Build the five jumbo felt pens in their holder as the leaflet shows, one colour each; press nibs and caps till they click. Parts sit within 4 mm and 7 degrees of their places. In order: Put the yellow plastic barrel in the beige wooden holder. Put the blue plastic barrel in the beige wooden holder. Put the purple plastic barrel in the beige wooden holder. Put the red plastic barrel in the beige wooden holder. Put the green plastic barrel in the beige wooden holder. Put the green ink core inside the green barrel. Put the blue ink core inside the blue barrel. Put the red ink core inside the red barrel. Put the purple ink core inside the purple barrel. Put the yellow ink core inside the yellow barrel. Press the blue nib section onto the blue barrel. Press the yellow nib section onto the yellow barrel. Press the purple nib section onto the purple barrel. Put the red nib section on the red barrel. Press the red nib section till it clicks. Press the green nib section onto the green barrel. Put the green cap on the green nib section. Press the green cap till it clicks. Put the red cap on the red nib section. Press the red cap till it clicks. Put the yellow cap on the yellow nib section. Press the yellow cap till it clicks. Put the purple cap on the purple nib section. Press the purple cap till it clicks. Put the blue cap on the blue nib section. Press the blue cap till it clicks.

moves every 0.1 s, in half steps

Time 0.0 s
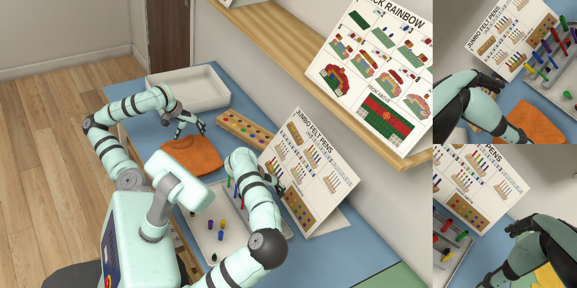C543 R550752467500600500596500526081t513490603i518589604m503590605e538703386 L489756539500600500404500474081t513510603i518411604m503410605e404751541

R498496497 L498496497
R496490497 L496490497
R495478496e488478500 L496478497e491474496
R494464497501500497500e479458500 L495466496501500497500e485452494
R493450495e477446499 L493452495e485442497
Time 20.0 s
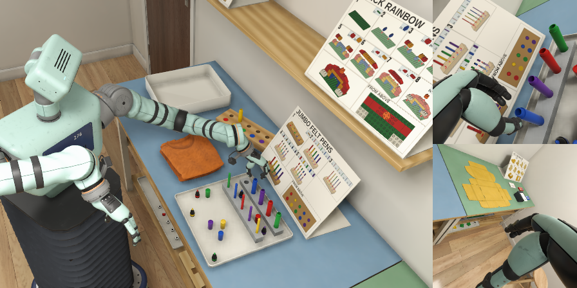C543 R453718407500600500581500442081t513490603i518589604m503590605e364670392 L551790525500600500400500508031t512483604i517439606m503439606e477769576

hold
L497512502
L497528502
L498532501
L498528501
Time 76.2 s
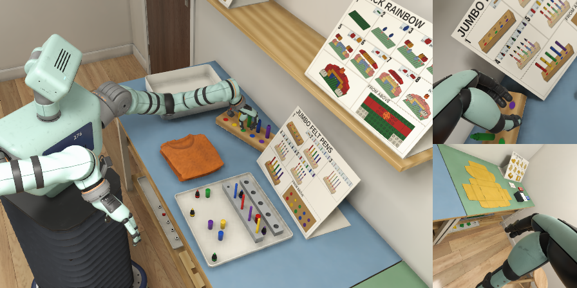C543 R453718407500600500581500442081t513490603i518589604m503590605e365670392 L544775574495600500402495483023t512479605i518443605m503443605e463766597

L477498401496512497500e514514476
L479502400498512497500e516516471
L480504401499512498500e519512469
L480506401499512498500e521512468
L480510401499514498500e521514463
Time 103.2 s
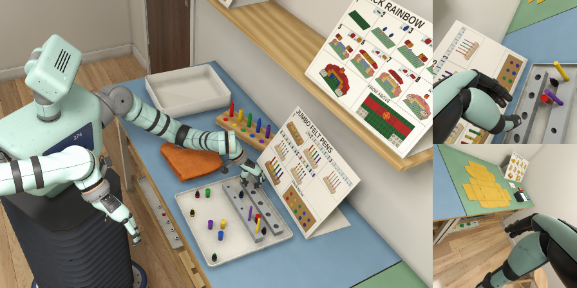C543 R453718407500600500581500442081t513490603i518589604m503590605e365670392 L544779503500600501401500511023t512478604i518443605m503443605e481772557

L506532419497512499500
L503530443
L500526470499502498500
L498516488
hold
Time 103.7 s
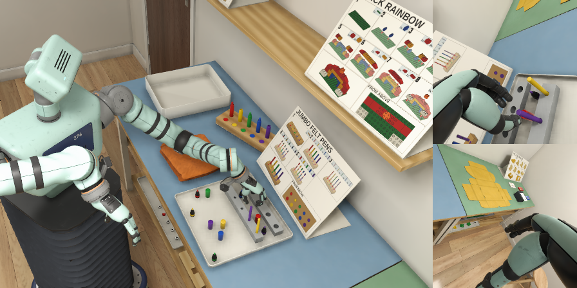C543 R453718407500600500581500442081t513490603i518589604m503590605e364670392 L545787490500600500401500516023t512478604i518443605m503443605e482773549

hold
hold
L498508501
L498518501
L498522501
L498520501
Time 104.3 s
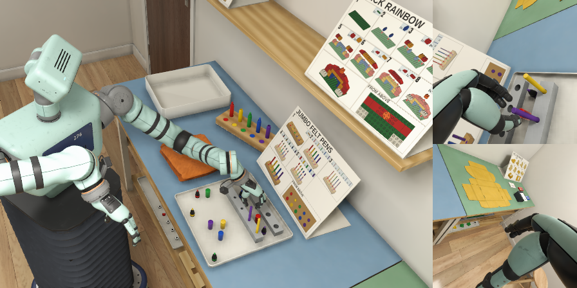C543 R453718407500600500581500442081t513490603i518589604m503590605e364670392 L545791490500600500401500516023t512478604i518443605m503443605e481774550

L498510501
hold
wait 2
Lt500498501i501503500m500503500
hold
Lt500497501
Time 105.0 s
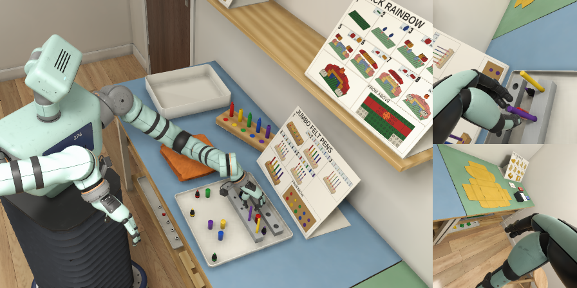C543 R453718407500600500581500442081t513490603i518589604m503590605e364670392 L545793490500600500401500516020t512477605i518445605m503445605e481774551

Lt500495500i500503500m500503500
Lt501494500m500503500
Lt501493499i500503500m500504500
Lt501493499i500503500m500504499
Li500503500m500504499
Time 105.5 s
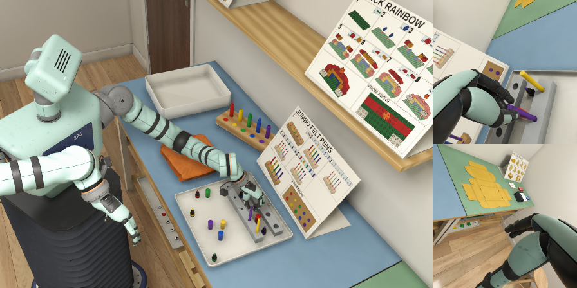C543 R453718407500600500581500442081t513490603i518589604m503590605e364670392 L545793490500600500401500516008t513470605i519449605m503450605e481774551

Li499504500m500504499
Lt500499500i499504499m500504499
Lt500498500i499506498m500504499
Lt499496499i499506498m501504499
L497494502t499494499i500506498
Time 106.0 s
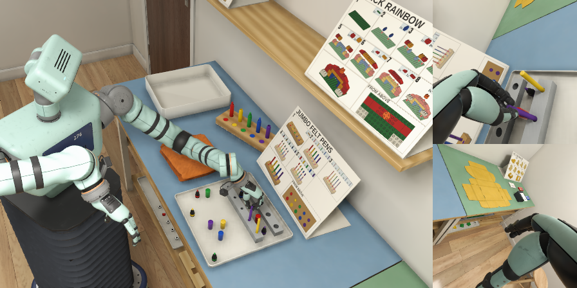C543 R453718407500600500581500442081t513490603i518589604m503590605e364670392 L545793490500600500401500516002t513469605i518452605m503455603e481774551

L497486502t499494498i500506498m501504498
L498476501m500505498
L500464500t499495499m500505497
L497456499
L497460499
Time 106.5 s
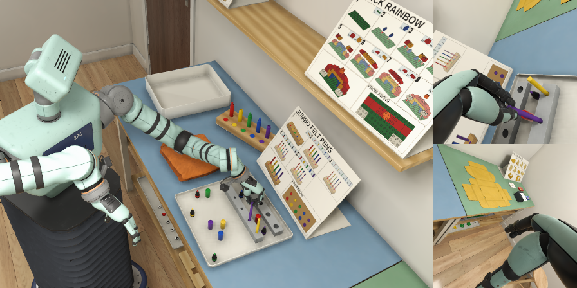C543 R453718407500600500581500442081t513490603i518589604m503590605e364670392 L545786490500600500401500516001t512469605i518454605m504458602e482773549

L498470501
L498482501
hold
hold
hold
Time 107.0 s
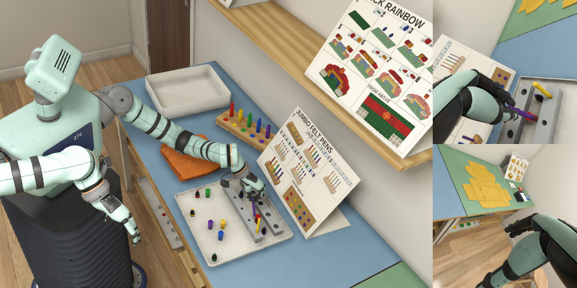C543 R453718407500600500581500442081t513490603i518589604m503590605e364670392 L545783490500600500401500516000t512469606i518454605m504459602e483772548

L499484510
L501472522
L509472545499496503500
L515478572497490504500
L518478591497488504500
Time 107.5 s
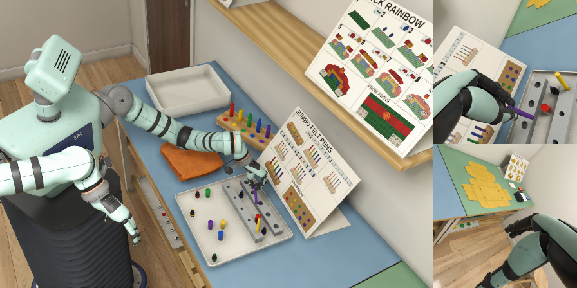C543 R453718407500600500581500442081t513490603i518589604m503590605e364670392 L548777502499600499401499512000t512469606i518454605m504459602e484770553

L520476599497490504500
L522476602497490504500
L522476602497488504500
L521476600497488504500
L521476600497488504500
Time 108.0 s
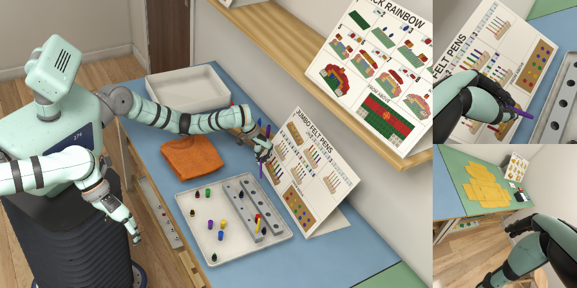C543 R453718407500600500581500442081t513490603i518589604m503590605e364670392 L555771530495600495400495501000t512469606i518454605m504459602e483767568

L522476602498488505500
L522476602498488505500
L521476600499488503500
L521476600499488503500
L521474600497488504500
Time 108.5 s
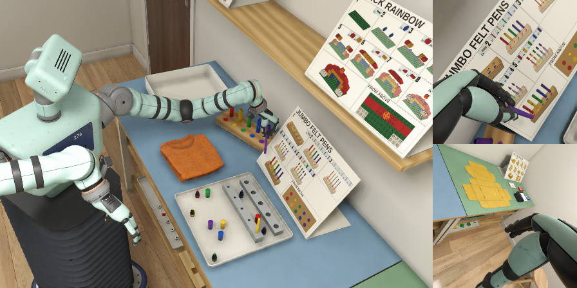C543 R453718407500600500581500442081t513490603i518589604m503590605e364670392 L562766559491599491401490490000t512469606i518454605m504459602e482759579

L520474599497490504500
L519476599499490503500
L520476601499488503500
L521476600499488503500
L521476596499488503500
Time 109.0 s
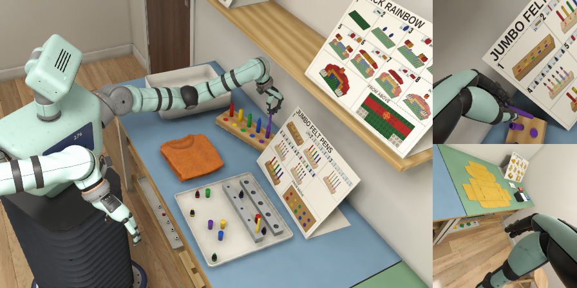C543 R453718407500600500581500442081t513490603i518589604m503590605e364670392 L568760587488598487403485480000t512469606i518454605m504459602e485747585

L518480586499488503500
L515486572499488503500
L509500552
L504510532
L502508515
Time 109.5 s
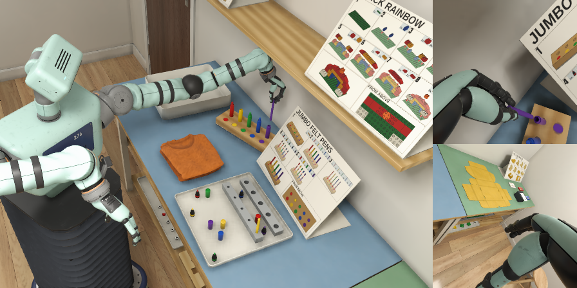C543 R453718407500600500581500442081t513490603i518589604m503590605e364670392 L572760603487598485405483475000t512469606i518454605m504459602e488735586

hold
hold
hold
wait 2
L495496496
hold
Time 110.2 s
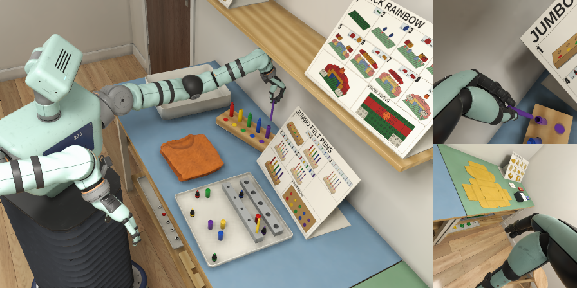C543 R453718407500600500581500442081t513490603i518589604m503590605e364670392 L572760603487598485405483474000t512469606i518454605m504459602e487735586

hold
hold
L492510498
L490522494
L491526496
L492522498
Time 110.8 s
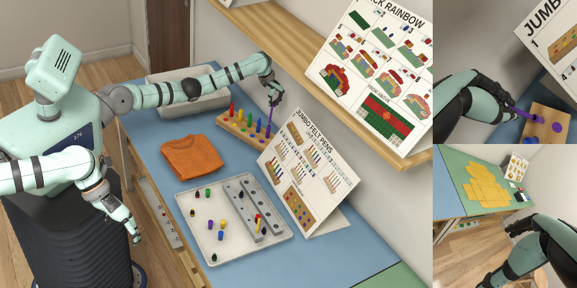C543 R453718407500600500581500442081t513490603i518589604m503590605e364670392 L571765602487598485405484474000t512469606i518454605m504459602e486740587

L494516497
L496512497
hold
hold
hold
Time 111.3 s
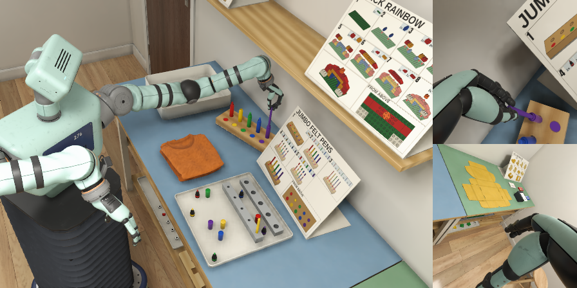C543 R453718407500600500581500442081t513490603i518589604m503590605e364670392 L571768602487598485405483475000t512469606i518454605m504459602e485742587

L497510499
L497528499
L496542500
L498552501
L498554501
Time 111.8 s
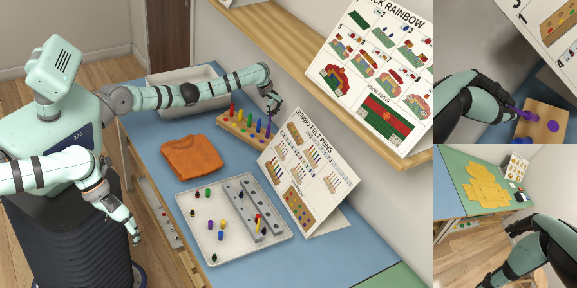C543 R453718407500600500581500442081t513490603i518589604m503590605e364670392 L571778602487598485405483474000t512469606i518454605m504459602e484746587

L497554499
L497544499
L497532499
L496514500
hold
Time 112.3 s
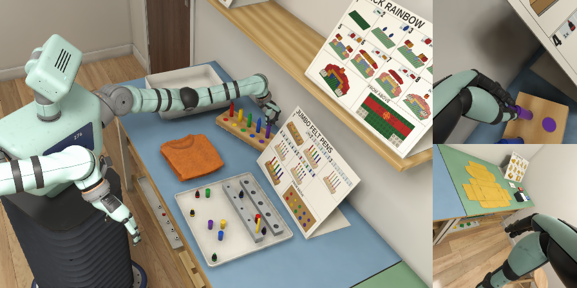C543 R453718407500600500581500442081t513490603i518589604m503590605e364670392 L571790602487598485405483475000t512469606i518454605m504459602e483750586

hold
L497496499t500499499i500502499m500499500
Lt500499500i500501500m500501500
Lt500501500i500499500m500499500
L496492497t500501500i500498500m500498500
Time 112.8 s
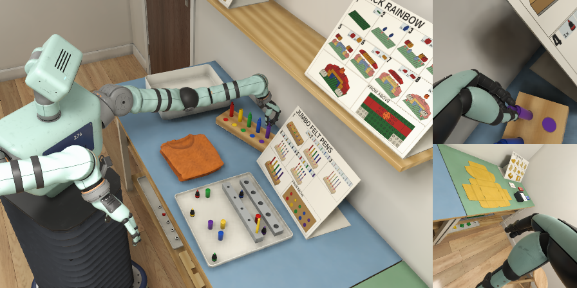C543 R453718407500600500581500442081t513490603i518589604m503590605e364670392 L571790602487598485405483475002t512470606i518454605m504458602e483750586

L496478497t500502500i500497500m500497500
L494462494t500503500i500497500m500497500
L484452470501504497500t500509499i500491500m500489502
L472452442501508497500t501508499i500491501m500488503
L463464420501510497500t501505499i499494501
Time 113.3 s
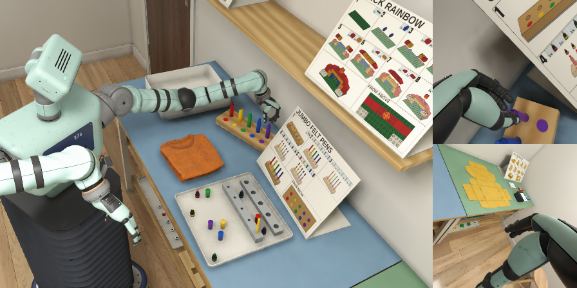C543 R453718407500600500581500442081t513490603i518589604m503590605e364670392 L568781595488598486404485477018t512477605i519445605m504448603e480753588

L459476406503512496500i499498500
L458482400501512497500
L459484397502512499500m500499501e490534483
L463486397502514499500e498530476
L467488395501514497500e502522474
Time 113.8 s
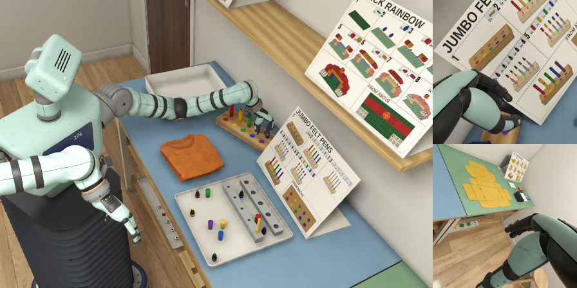C543 R453718407500600500581500442081t513490603i518589604m503590605e365670392 L558776568491599491401490488023t512479605i518443605m504443605e475764586

L470490393501514497500e505518472
L473492394501514497500e511514466
L475496393501514497500e514514460
L478496391501514497500
L481500392501512497500
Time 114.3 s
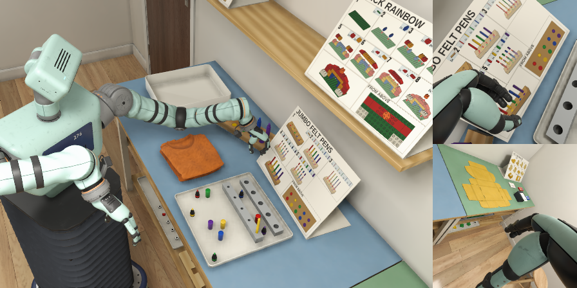C543 R453718407500600500581500442081t513490603i518589604m503590605e365670392 L552775542493600494400493499023t512479605i518443605m504443606e478768576

L486504391501512497500
L488504392500514496500
L491506393502514495500
L494508394503514496500
L496510395501512497500
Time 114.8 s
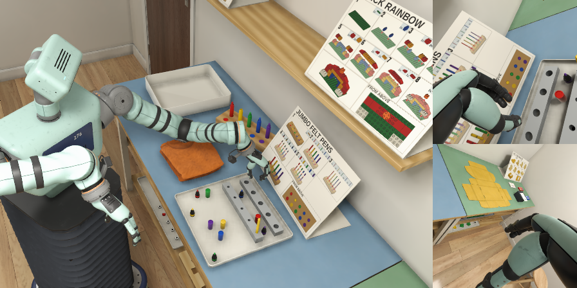C543 R453718407500600500581500442081t513490603i518589604m503590605e365670392 L549778511496600498401496511023t512479605i518443605m504443606e483769560

L501514394500512496500
L504516395502512495500
L503518402502512495500
L504520416502512495500
L502524442500508496500
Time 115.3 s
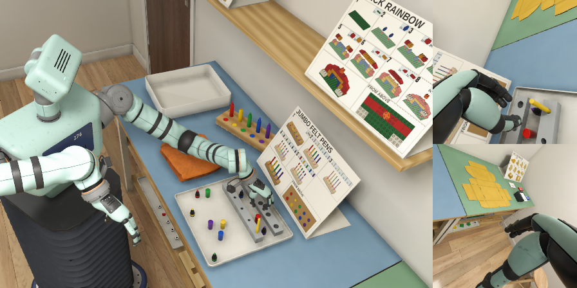C543 R453718407500600500581500442081t513490603i518589604m503590605e364670392 L551784481499600501403499523023t512479605i518443605m504443606e487767542

L500524468
L499514489
hold
hold
hold
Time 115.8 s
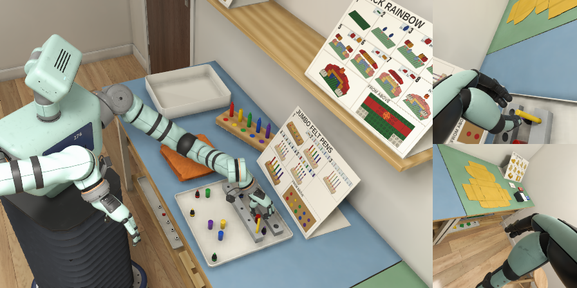C543 R453718407500600500581500442081t513490603i518589604m503590605e364670392 L551787476500600500403500525023t512479605i518443605m504443606e486767539

hold
hold
L499498503
hold
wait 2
L499506503
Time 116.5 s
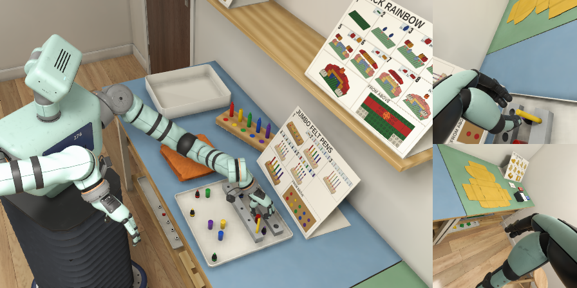C543 R453718407500600500581500442081t513490603i518589604m503590605e364670392 L551788477500600500403500525023t512479605i518443605m504443606e486767539

L499516503
L499520503
L498520501
L498510501
L498500501
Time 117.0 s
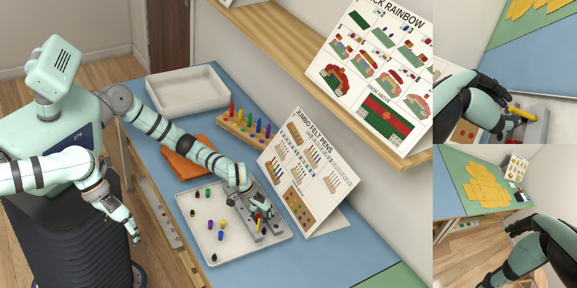C543 R453718407500600500581500442081t513490603i518589604m503590605e364670392 L551793477500600500403500525023t512479605i518443605m504443606e485769540

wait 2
Lt500497500i501503500m499503500
Lt500497501m499504500
Lt500496501
Lt500496500i500503500m500504499
Lt501494500i500503500m500505499
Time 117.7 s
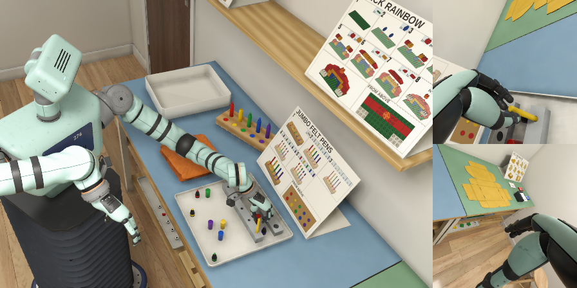C543 R453718407500600500581500442081t513490603i518589604m503590605e364670392 L552793477500600500403500525014t513474605i518447605m503448605e485769540

Lt501493499
Lt501494499i500503500m500504499
Li500503500m501504498
Lm501504499
Lt500497500i499503500m500504499
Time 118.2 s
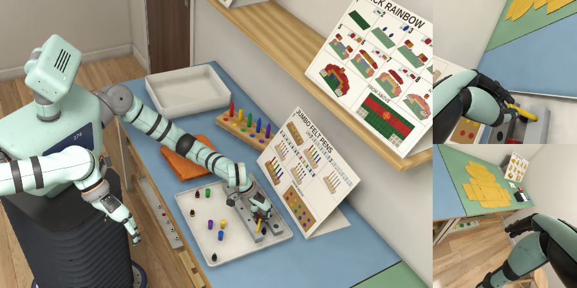C543 R453718407500600500581500442081t513490603i518589604m503590605e364670392 L552793477500600500403500525004t514469605i518450605m504455603e485769540

Lt500495499m500504499
Lt499494499i499504499
Lt499494498
L498486501t499494498
L498474501i500504499m500501499
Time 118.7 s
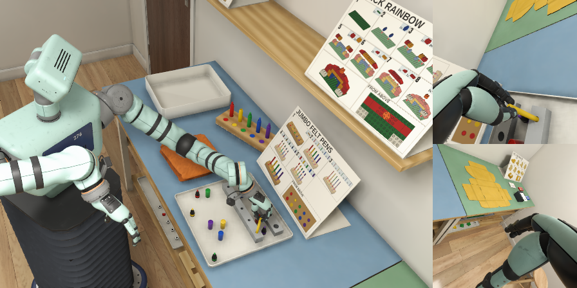C543 R453718407500600500581500442081t513490603i518589604m503590605e364670392 L552791477500600500403500525000t512467604i518450606m504457603e485768540

L497464499m500502499
L497456499
L497460502
L497470502
L498482501
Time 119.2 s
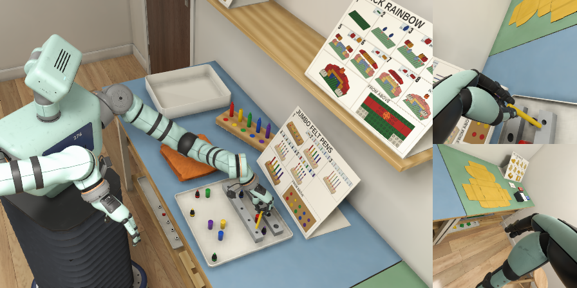C543 R453718407500600500581500442081t513490603i518589604m503590605e364670392 L551783477500600500403501525000t512466604i518450606m504458602e487766539

hold
hold
hold
Le508488507
Le520472523
Le526462531
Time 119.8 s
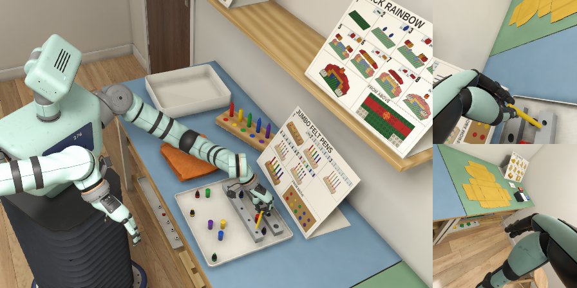C543 R453718407500600500581500442081t513490603i518589604m503590605e364670392 L551782477501600500403500525000t512466604i518450606m504458602e489763541

Le525456529
Le523458524
hold
L498496501
hold
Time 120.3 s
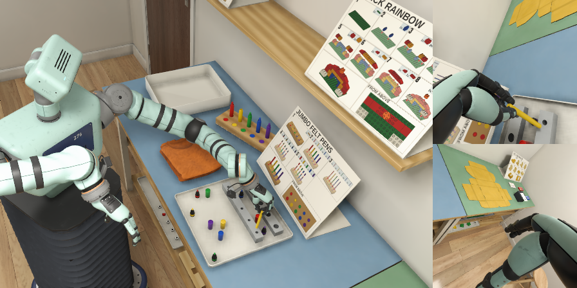C543 R453718407500600500581500442081t513490603i518589604m503590605e364670392 L551782477500600500403500525000t512466604i518450606m504458602e493755547

hold
L498482508
L496468521
L493470545500496500500
L493478570500492500500
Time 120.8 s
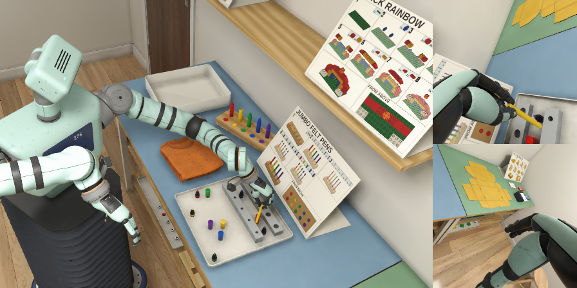C543 R453718407500600500581500442081t513490603i518589604m503590605e364670392 L551779480501600500403501524000t512466604i518450606m504458602e494754551

L493482591497488499500
L491482603497488499500
L491482608499488498500
L493482607500488500500
L492482605500488500500
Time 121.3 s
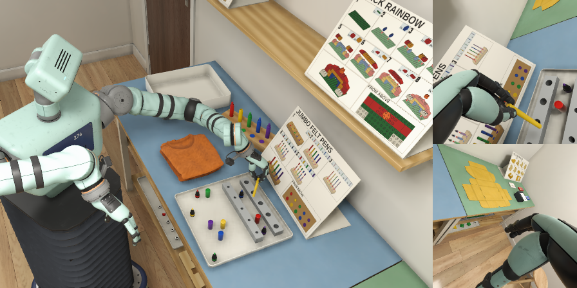C543 R453718407500600500581500442081t513490603i518589604m503590605e364670392 L550774507502600498401503514000t512466604i518450606m504458602e488752575

L490480606499486498500
L491482608499486498500
L491482608500488500500
L490482606500488500500
L490482606499488498500
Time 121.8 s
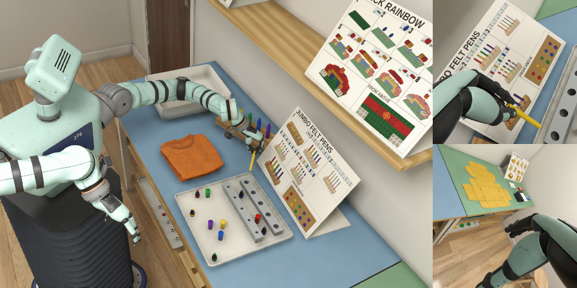C543 R453718407500600500581500442081t513490603i518589604m503590605e364670392 L548770536504600497400504502000t512466604i518450606m504458602e476744598

L490482606499486498500
L491480608500486500500
L490482606500488500500e452510533
L491482608499486498500
L491482608499486498500
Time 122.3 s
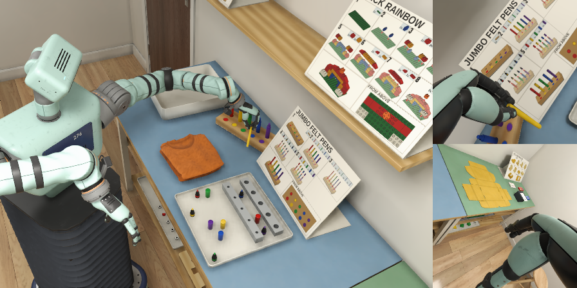C543 R453718407500600500581500442081t513490603i518589604m503590605e365670392 L546765569506600495401505489000t512466604i518450606m504458602e461744610

L490482606502488499500
L491482608502486499500
L491484608499486498500
L490484606499486498500
L489482609502486499500
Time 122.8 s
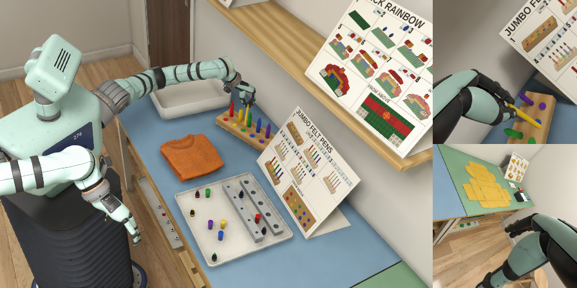C543 R453718407500600500581500442081t513490603i518589604m503590605e365670392 L544761598508600494403506477000t512466604i518450606m504458602e451746614

L489482609501486497500
L489484604499488498500
L491488592500488500500
L492494576502488499500
L493506554501492497500
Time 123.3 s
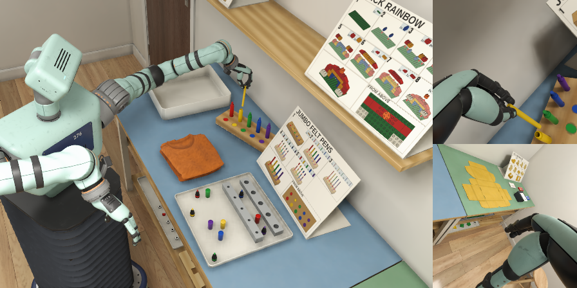C543 R453718407500600500581500442081t513490603i518589604m503590605e365670392 L542758622509599494406507467000t512466604i518450606m504458602e449745616

L494514535
L496510518
hold
hold
hold
hold
